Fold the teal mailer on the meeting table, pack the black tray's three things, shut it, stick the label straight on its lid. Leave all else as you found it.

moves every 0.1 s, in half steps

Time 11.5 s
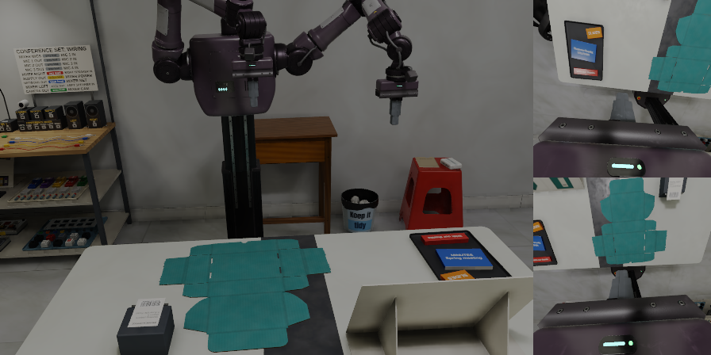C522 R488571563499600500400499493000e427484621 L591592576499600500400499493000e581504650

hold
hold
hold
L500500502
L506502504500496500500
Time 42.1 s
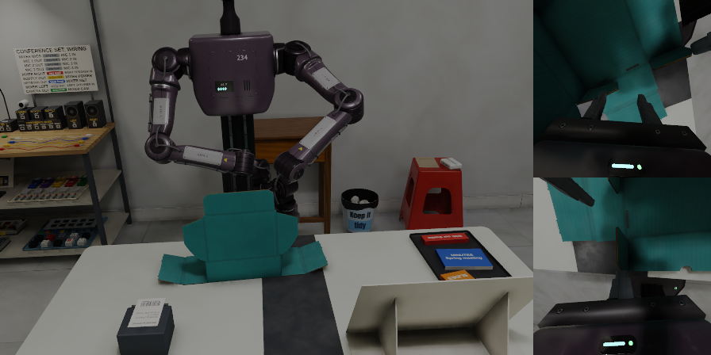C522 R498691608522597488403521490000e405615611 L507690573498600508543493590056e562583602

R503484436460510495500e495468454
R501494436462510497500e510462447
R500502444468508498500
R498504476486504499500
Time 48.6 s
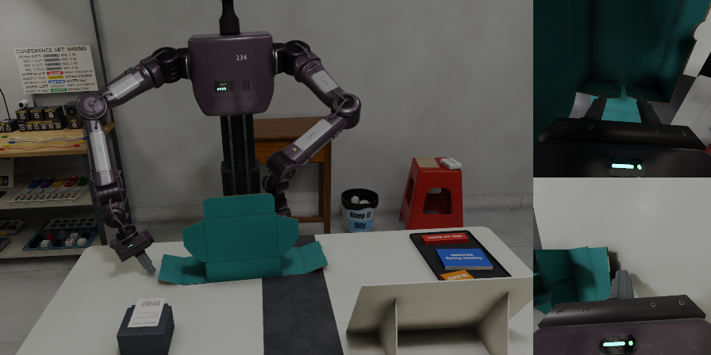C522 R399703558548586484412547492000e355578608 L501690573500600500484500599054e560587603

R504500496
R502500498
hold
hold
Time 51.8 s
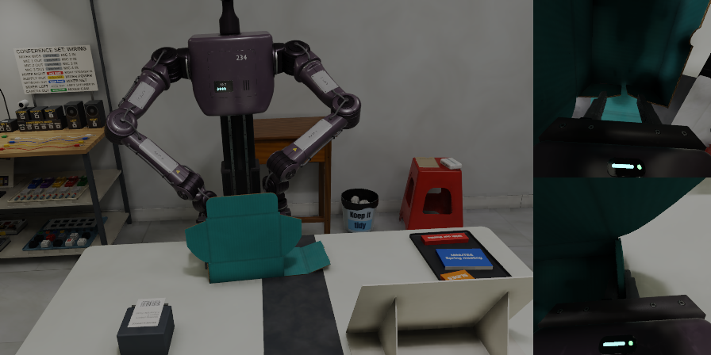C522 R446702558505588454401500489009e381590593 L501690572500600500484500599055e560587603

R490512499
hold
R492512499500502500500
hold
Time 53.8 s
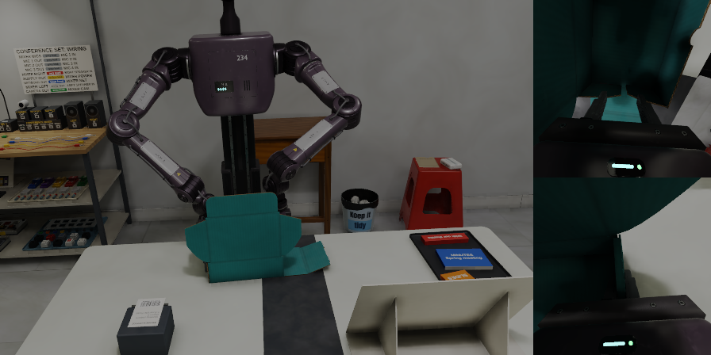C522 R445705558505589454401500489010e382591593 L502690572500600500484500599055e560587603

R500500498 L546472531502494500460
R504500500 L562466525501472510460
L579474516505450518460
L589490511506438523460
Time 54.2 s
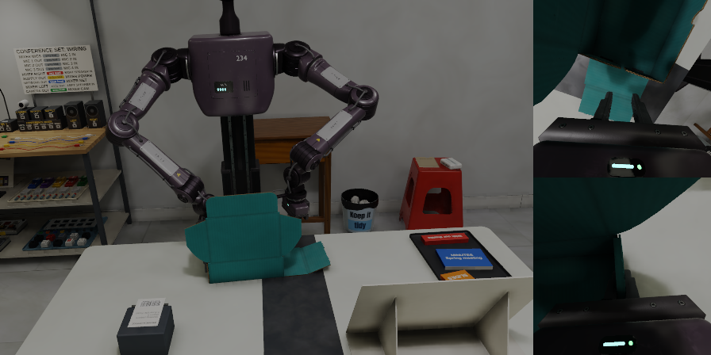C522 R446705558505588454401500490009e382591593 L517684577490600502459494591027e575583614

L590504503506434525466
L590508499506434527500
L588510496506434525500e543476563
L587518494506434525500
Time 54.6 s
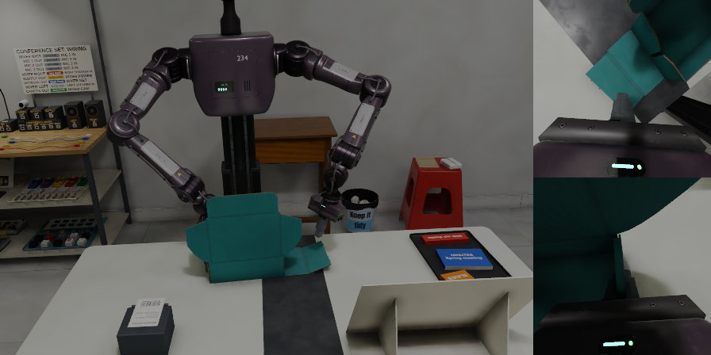C522 R446705558505589454401500490009e382591593 L535686577474596498425481564000e588578630

L579530492504434524500
L555552488504434524500
L529570484506434525500
L511566485506434523500
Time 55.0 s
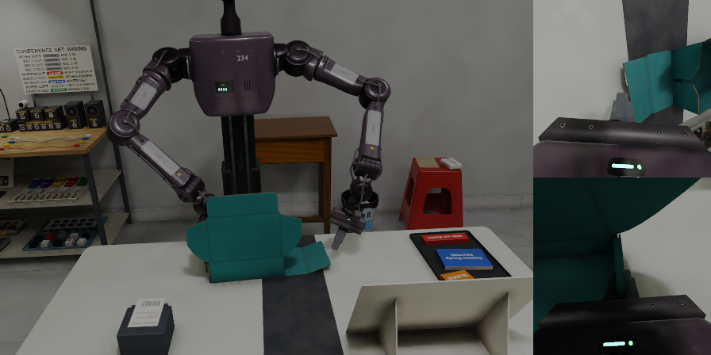C522 R446705558505589454401500489009e382591593 L548699573459590483409461513000e589582637

L497552488504438522500
L472536494503462520500
L452520496499488514500
L454484497497498508500
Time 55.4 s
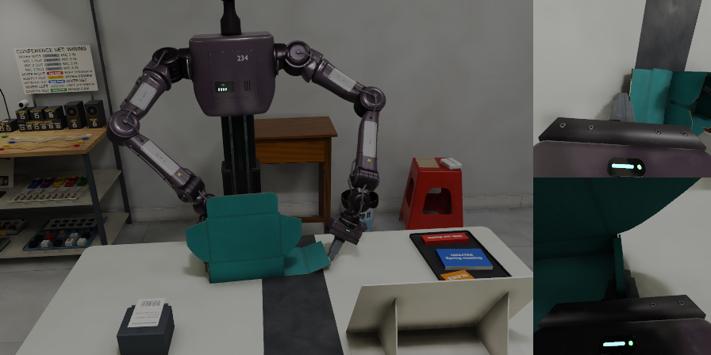C522 R446705558505589454401500490009e382591593 L542705571452584474415449491000e585589639

L466452497500500506500
L462444497e514474501
L452458496498500500540
L456500497498500500540
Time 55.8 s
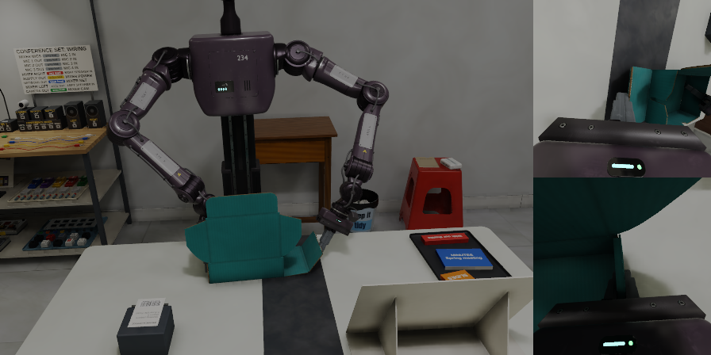C522 R446705558505589454401500490009e382591593 L534695570451583474415447491000e588585640

L464534497498500500540
L476522498496498500540
R506500502 L474490498494498502540
L468478498496498504531
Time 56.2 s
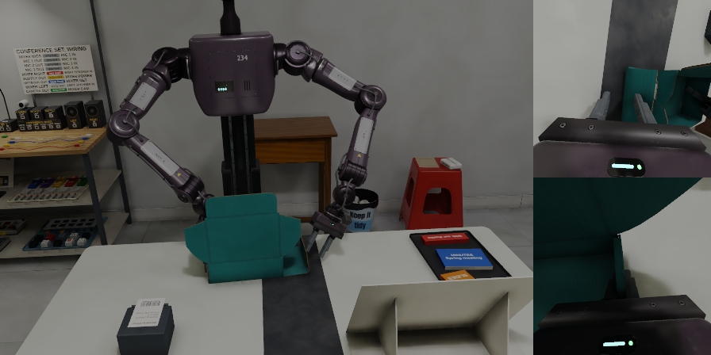C522 R445705558504589454401500490009e382591593 L530698570451583471416447491043e586588640

L462470495495498508500
L448470492493496510500
L435472489491496511500
L430480491492496505500
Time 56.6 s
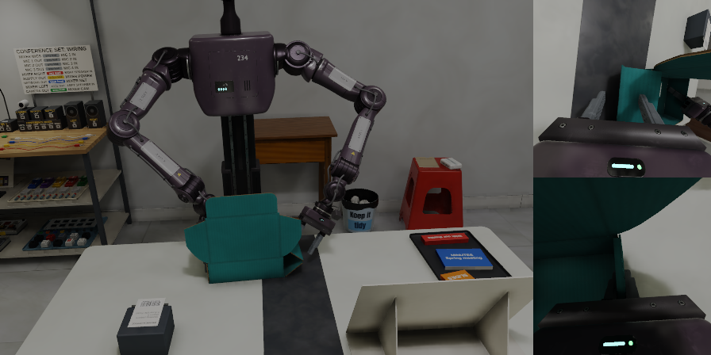C522 R445705558504589454400500491009e382591593 L518692568446577466420440492060e586589641

L434488491494496498500
L434490491495496490500e482518479
L436492491495496482497
L438504491496496470500
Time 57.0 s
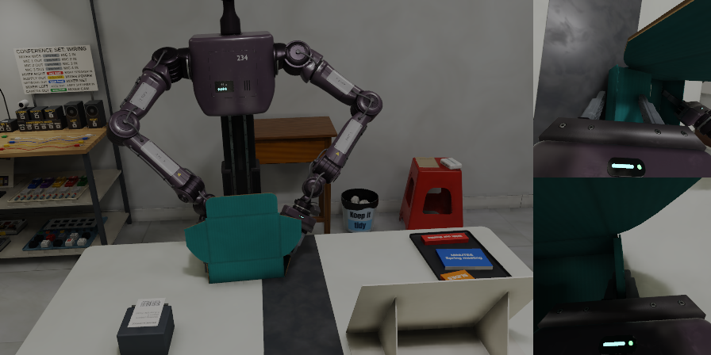C522 R445705558504589454400500490009e382591593 L504690566456581461415449491060e583593638

L444518492497496458490
L468528494496496450500
L494538496494496445480
L504552498494498451500e441534460
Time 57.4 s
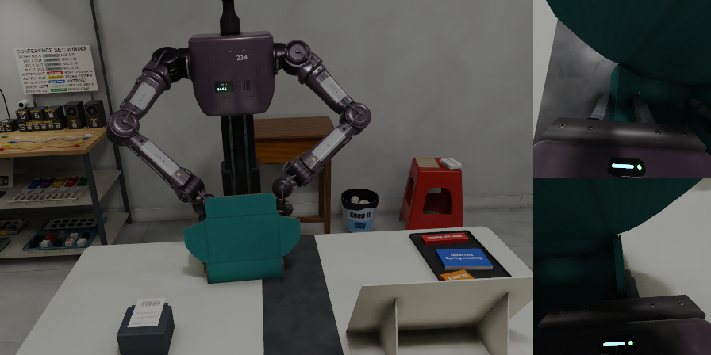C522 R445705558504588453400499491009e382591593 L499696564490590457402484490041e572601630

L506560498495500460490
L514540499496500476460
L512520503497500492500
L510514503498500498500
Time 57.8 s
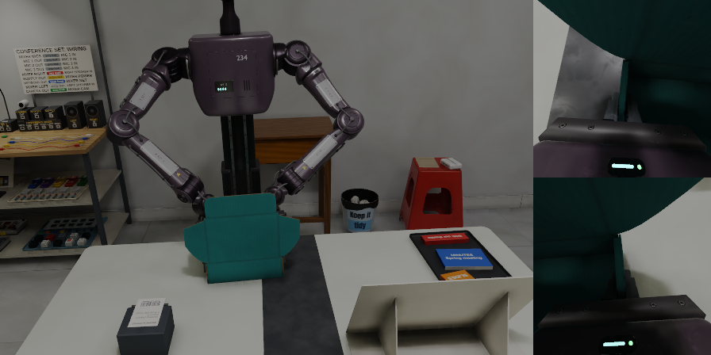C522 R444705557504588454400499490009e382591593 L503702564505589454401500490010e566604626

L508512503498500500500
L508512503
hold
hold
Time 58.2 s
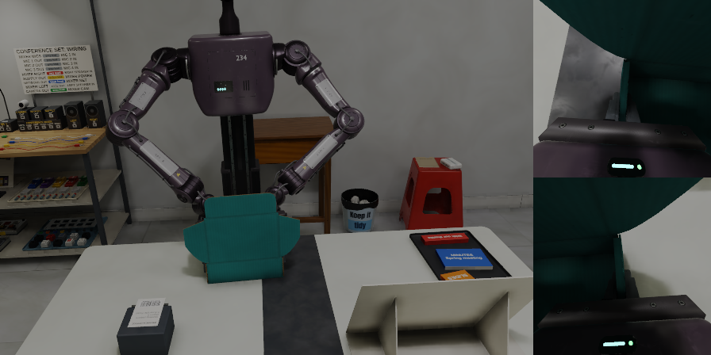C522 R444705557504588454400499490009e382591593 L503702564505589454400500490008e566604626

hold
hold
L506514502500500500508
L506516502
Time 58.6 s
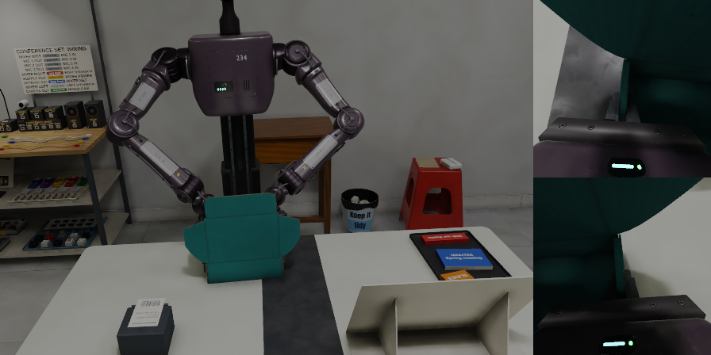C522 R444705558504589454400499490009e382591593 L503702564505588454400500490008e566604626

L508524503
L508532503
L510538503500498500508
L510536503
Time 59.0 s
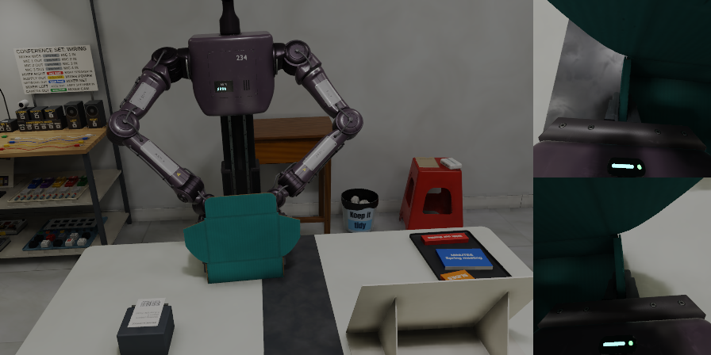C522 R445705558504589454400500490009e382591593 L503705564505588454401500490010e565605626

L510534503
L510530503500500498508
L512514503
L512502501
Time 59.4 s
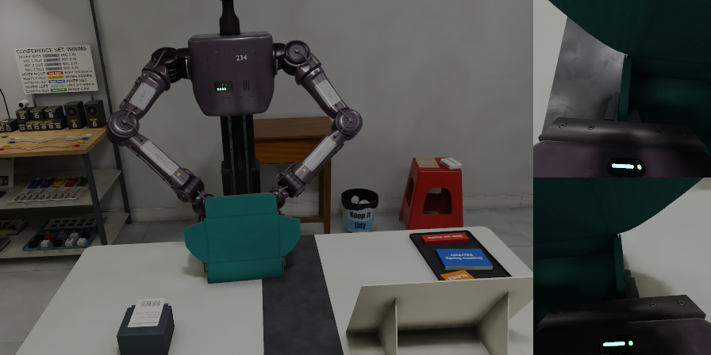C522 R445705558504589454400500490009e382591593 L503705564505589455401500490010e565605626

L510500501
L508500501496500500500
hold
hold
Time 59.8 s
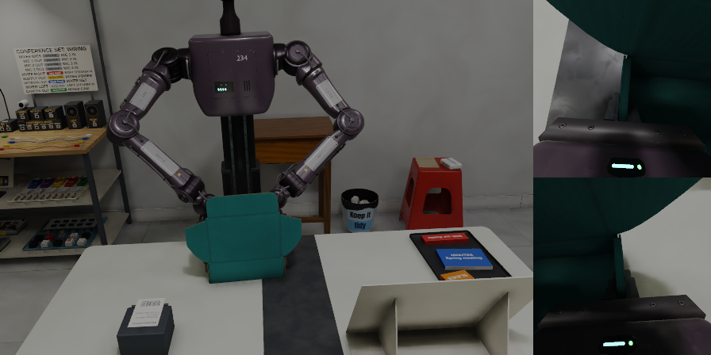C522 R446705558505588454400500490009e382591593 L504705564504589455400500490010e566605626

R500498502500500500500
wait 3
R500498502500500500523 L504502500496500498523
R500500502
L504502500498498500500
hold
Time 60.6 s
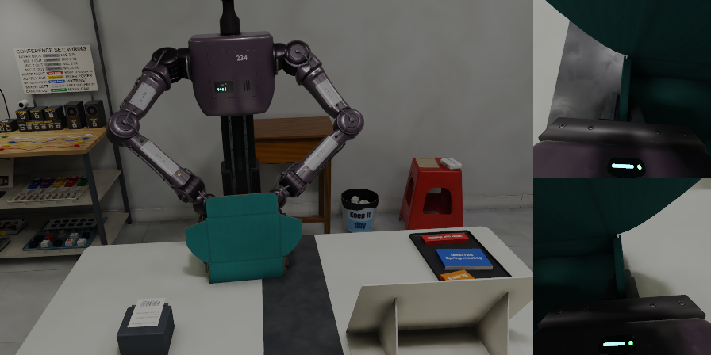C522 R446705558505588454400500490009e382591593 L504705564505589454401500490025e566605626

R500500502
hold
hold
hold
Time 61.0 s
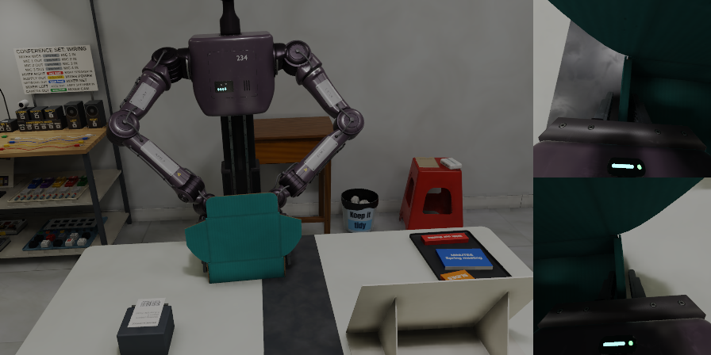C522 R446704558505589454400500490030e382591593 L504705564505589454401500489033e566605626

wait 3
L502502502
R498498502 L502500502
R497480510 L501470518
R496458522 L497432536
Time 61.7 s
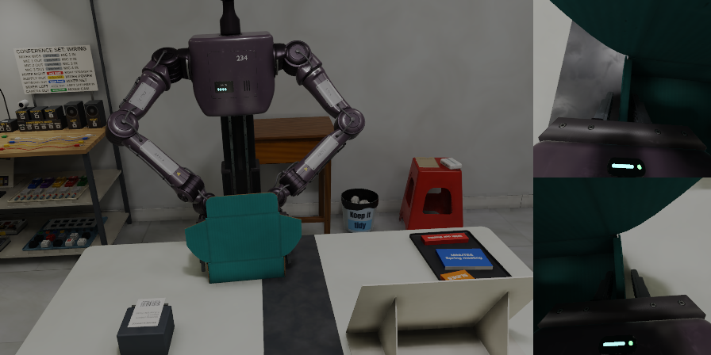C522 R445703559505589454400500490032e380590594 L504702565505589454401500489033e568604627

R498442528 L496404550
R498438532e472476502 L502396556e546470529
R498438532e472476502 L528408552502510498500
R496438532e471480508 L563430545504522494500
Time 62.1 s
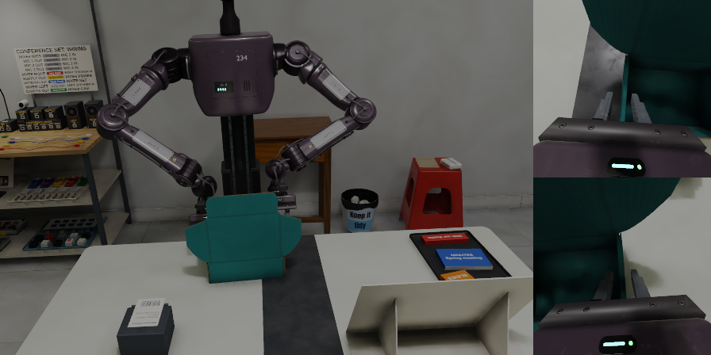C522 R445690565505588454401500490032e373585595 L506681576504589454400501492033e579596635

R490440531500498500500 L594462535507534492500
R482444533500496500500 L612490526511542491540
R467454534502494500500 L621504523511544489540
R453466535502492498500 L619504521511544489540
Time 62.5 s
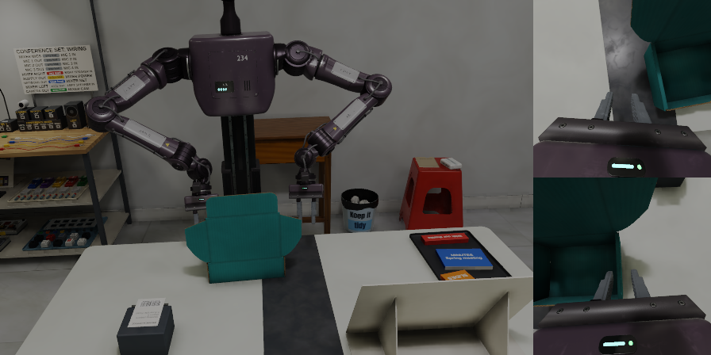C522 R441677572506589454401500487032e364579599 L530677582498592460403507522038e593577646

R442480532502490498500e445452532 L619504521511546489540
R436490527504490498500 L617504521511546491540
R436496527504490498500 L619504523511544491540
R434500527504490498500e445472570 L619504521511544489529
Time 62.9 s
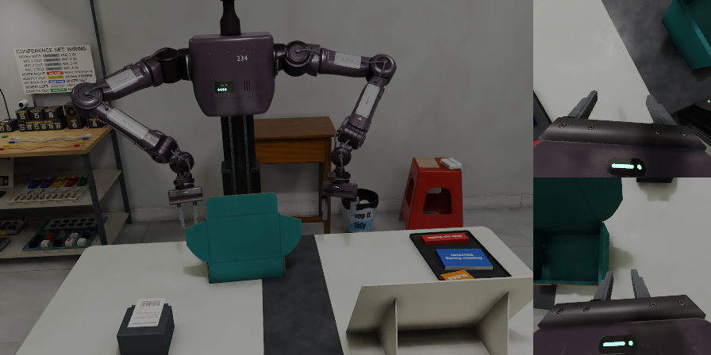C522 R427674579511590458402502480032e351569609 L556678587492595469417511555096e598563655

R434500525502490498500e448476578 L619504521511544489500
R432500527502490498500e456476581 L619504521511544489500
R434500527504490498500e462472577 L617504523511546489500
R432498525502490498500 L617504523511546489500
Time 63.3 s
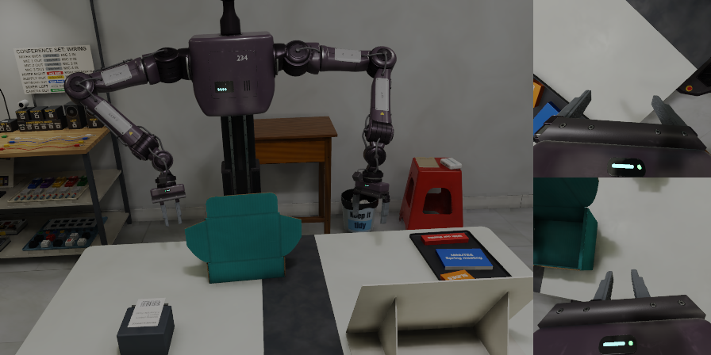C522 R413674584515591461404504472032e341564627 L583679591491598481442511581110e598558658

R434498523502490498500 L617504521511544489500
R434500525504490498500 L617506521511544489500
R434500525504490498500 L615514519511546489500
R434500525504490498500 L609526520511546489500
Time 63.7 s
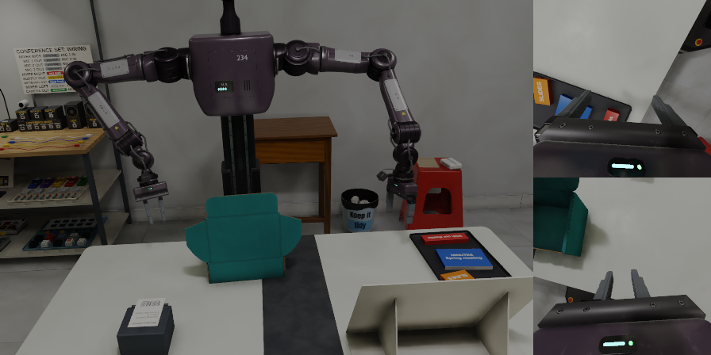C522 R398674589519591465407506465032e337556641 L609681596494599491474507596110e598561655

R442500522502490498500 L575542516511544489500
R457500517502490498500 L537552509511544489500
R473500510 L514536503507530490500
R490500503502498500500 L504512502
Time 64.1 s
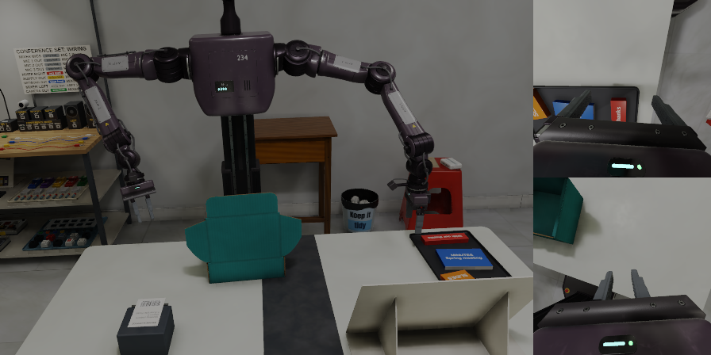C522 R389674593522592467409508459032e336552649 L620690598499600499503501600110e595570647

L500500502500502498500
hold
hold
hold
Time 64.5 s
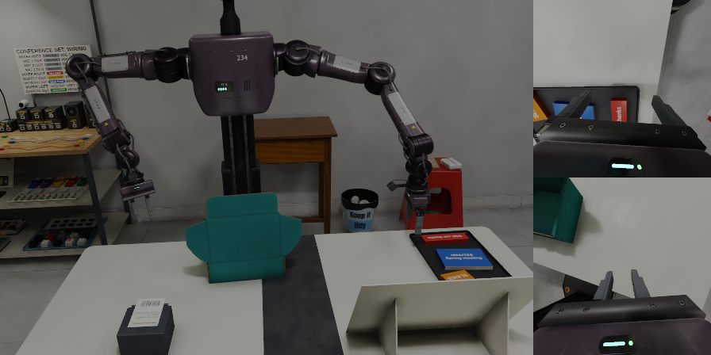C522 R388674593523592468409508459032e336552649 L620691598500600500505500600110e595570647

hold
R498500502
R496500504 L498498502
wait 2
L498498502
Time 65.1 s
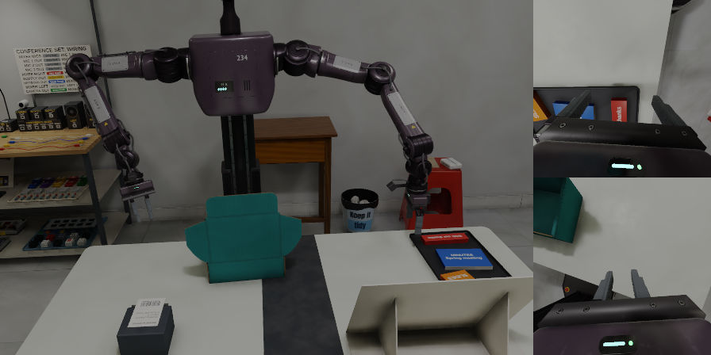C522 R388674593523592468409508459032e336552649 L620691598500600500505500600110e595570647

hold
B502502500
B509508500
B519517500
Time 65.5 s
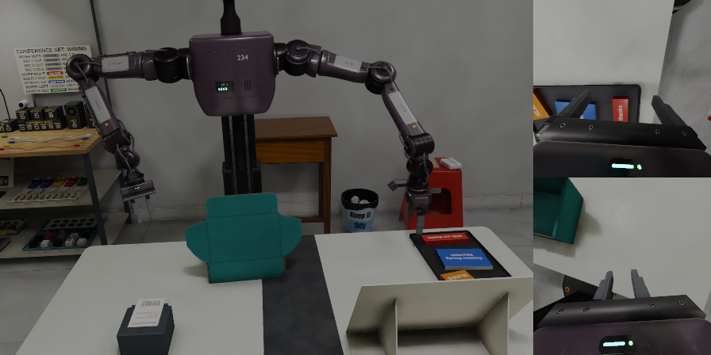C522 R390674592523592468409508459032e338552647 L622690596501600499505501600110e597570645

B529526500
B537534500
B541538501
B542539501
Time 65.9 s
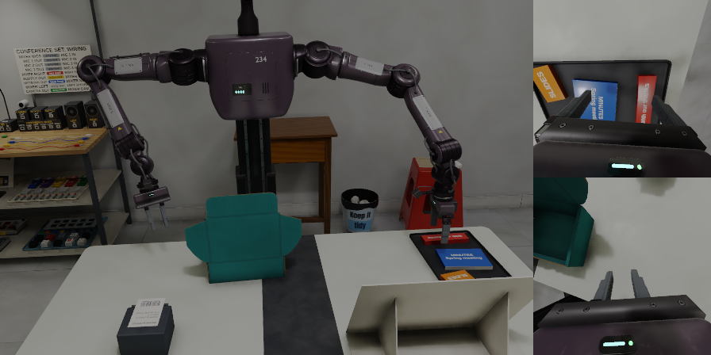C522 R407674575523592468409508458032e353552633 L639691580500600500505500600110e612570631

B540536500
B534531500
B526523500
B516514500
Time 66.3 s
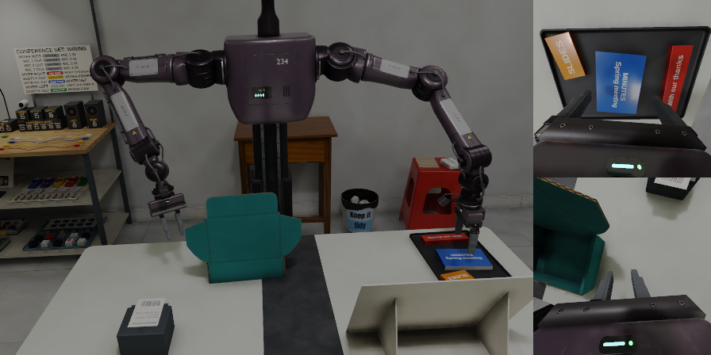C522 R421674562522592469409508458032e368552619 L653691567500600500505500600110e627569618

hold
hold
hold
hold
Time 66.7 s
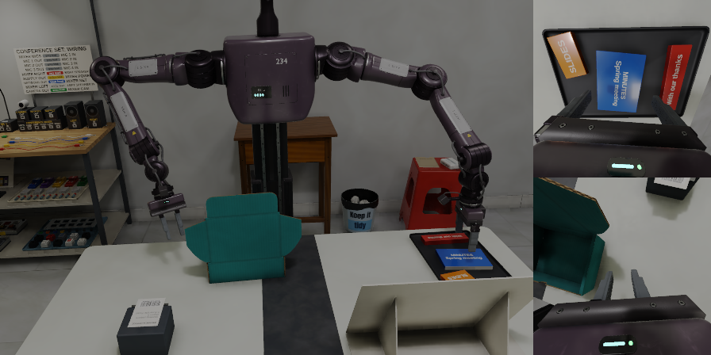C522 R420674563523592468409508459032e369552618 L652690567500600500505500600110e628569617

hold
hold
hold
hold
